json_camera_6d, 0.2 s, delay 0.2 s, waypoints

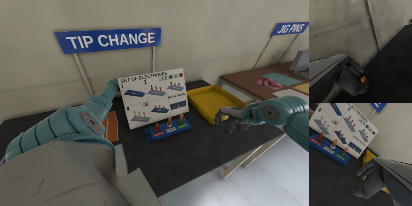R 294 105 484, 0 78 63, -13 -62 77, 35, tips 15 22 124, 21 71 125, 4 72 125. L -168 -71 910, 38 64 67, -7 74 -67, 34, tips 15 -22 124, 21 -71 125, 4 -71 125. Base. Head 53 39. Camera 543, 0 -78 -63
{"right": {"position": [0.294, 0.105, 0.484], "rotation": [-0.992, 0.083, -0.097, -0.127, -0.625, 0.770], "gripper": 0.035, "thumb": [0.015, 0.022, 0.124], "index": [0.021, 0.071, 0.125], "middle": [0.004, 0.072, 0.125]}, "left": {"position": [-0.168, -0.071, 0.910], "rotation": [0.923, -0.207, -0.323, -0.068, 0.741, -0.669], "gripper": 0.034, "thumb": [0.015, -0.022, 0.124], "index": [0.021, -0.071, 0.125], "middle": [0.004, -0.071, 0.125]}, "base": [0.000, 0.000, 0.000], "head": [0.921, 0.680]}

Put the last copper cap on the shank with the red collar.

{"right": {"position": [0.294, 0.106, 0.484], "rotation": [-0.992, 0.076, -0.105, -0.130, -0.630, 0.765], "gripper": 0.035, "thumb": [0.015, 0.022, 0.124], "index": [0.021, 0.072, 0.125], "middle": [0.004, 0.072, 0.125]}, "left": {"position": [-0.168, -0.065, 0.915], "rotation": [0.925, -0.220, -0.309, -0.049, 0.737, -0.674], "gripper": 0.034, "thumb": [0.015, -0.022, 0.124], "index": [0.021, -0.072, 0.125], "middle": [0.004, -0.071, 0.125]}, "base": [0.000, 0.000, 0.000], "head": [0.919, 0.680]}
